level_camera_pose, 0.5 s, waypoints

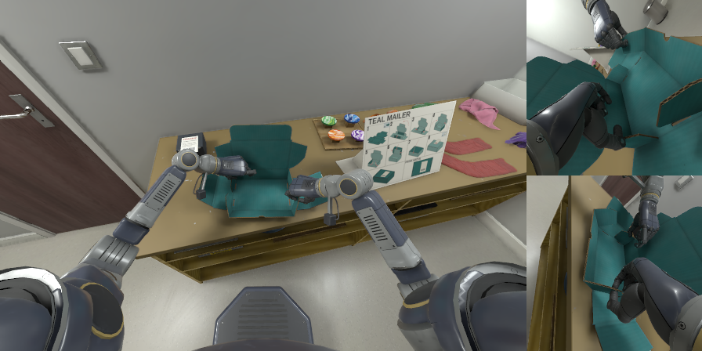R 121 555 337, 0 98 21, -92 -8 37, 0, tips 18 36 106, 19 51 106, 7 45 64, -10 41 57, -22 41 52. L -78 548 439, 23 89 39, -97 25 -1, 29, tips 16 -16 107, 16 -78 107, 6 -44 74, -10 -40 66, -21 -39 60. Base. Head -1 51. Camera 1417, 0 78 63, 100 0 0
R530639334500598521408492537000t500500500i500500500m500500500r500500500l500500500 L480637360523589539403525499029t500500500i500500500m500500500r500500500l500500500 B500500500 E500500

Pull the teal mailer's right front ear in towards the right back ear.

R529641341500600507407497538000t503519488i504484489 L480639360524589539404527499031t504502500m500500501r500500499
